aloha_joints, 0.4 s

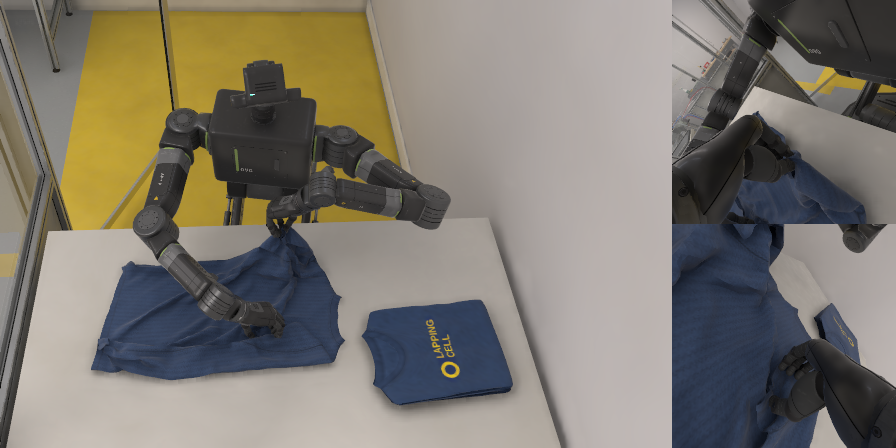R joints 89 6 -72 54 107 -81 -79, 563 68 822, 10 10 -99, -52 85 4, 41, tips 15 19 124, 22 75 126, 4 74 125, -13 75 122, -28 77 109. L joints 104 52 -69 130 119 -71 -27, 316 88 958, 8 -2 -100, 27 96 0, 0, tips 15 -37 126, 21 -50 125, 2 -49 125, -12 -47 122, -28 -49 109. Torso joints 173. Base. Camera 1575 211 2465, -65 1 -76, -7 99 8
[1.814, 0.908, -1.204, 2.272, 2.077, -1.238, -0.463, 0.00, 0.015, -0.037, 0.126, 0.021, -0.050, 0.125, 0.002, -0.049, 0.125, -0.012, -0.047, 0.122, -0.028, -0.049, 0.109, 1.553, 0.096, -1.248, 0.942, 1.867, -1.406, -1.385, 0.42, 0.015, 0.019, 0.124, 0.022, 0.075, 0.126, 0.004, 0.074, 0.125, -0.013, 0.075, 0.122, -0.028, 0.077, 0.109, 0.173, 0.000, 0.000, 0.000]

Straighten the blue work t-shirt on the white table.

[1.814, 0.908, -1.204, 2.271, 2.078, -1.238, -0.464, 0.00, 0.020, -0.076, 0.106, 0.019, -0.029, 0.115, 0.005, -0.039, 0.119, -0.012, -0.047, 0.122, -0.028, -0.050, 0.109, 1.545, 0.092, -1.250, 0.933, 1.863, -1.402, -1.394, 0.42, 0.015, 0.019, 0.124, 0.022, 0.075, 0.126, 0.004, 0.075, 0.126, -0.013, 0.075, 0.122, -0.027, 0.076, 0.109, 0.173, 0.000, 0.000, 0.000]
